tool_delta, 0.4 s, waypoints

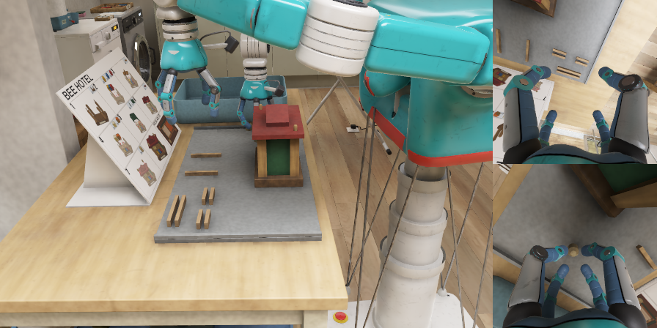R 9 455 1149, -1 100 -9, -100 -1 3, 31, tips 0 -23 123, 22 0 123, 0 22 123, -22 0 123. L -116 271 778, 1 100 0, 88 0 -47, 92, tips 0 52 123, 53 0 123, 0 -52 123, -53 0 123. Base. Camera 515, -2 45 89, 100 4 0

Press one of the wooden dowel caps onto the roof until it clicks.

R497500529500500500499i500500501m500500501r500500501 L500500500500500500501t500500500i500500500m500499500r500500500 B500500500
